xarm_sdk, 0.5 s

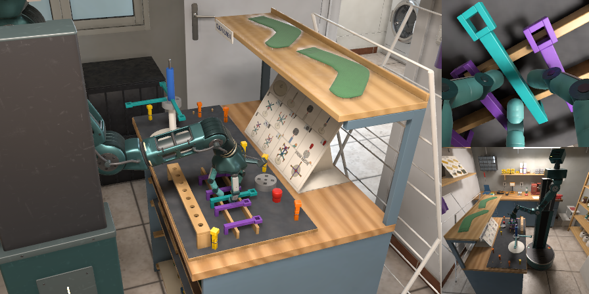R 45 -467 50, 1 -1 -100, -46 89 -1, 29, tips 0 -23 152, 20 11 153, -20 11 152. Base. Camera -940 -52 834, 80 -32 -51, -36 -93 1
arm.set_servo_cartesian([45.0, -467.5, 49.7, -179.6, 0.2, -152.3])
arm.set_gripper_position(165)
arm.move_thumb(0.0, -22.7, 152.2)
arm.move_index(19.7, 11.3, 152.7)
arm.move_middle(-19.6, 11.3, 152.3)
base.move(0.0, 0.0, 0.0)

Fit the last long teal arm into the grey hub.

arm.set_servo_cartesian([45.0, -467.6, 49.7, -179.6, 0.2, -152.3])
arm.set_gripper_position(74)
arm.move_thumb(0.0, -15.0, 152.2)
arm.move_index(12.7, 7.6, 152.4)
arm.move_middle(-12.6, 7.1, 152.5)
base.move(0.1, 0.0, 0.0)
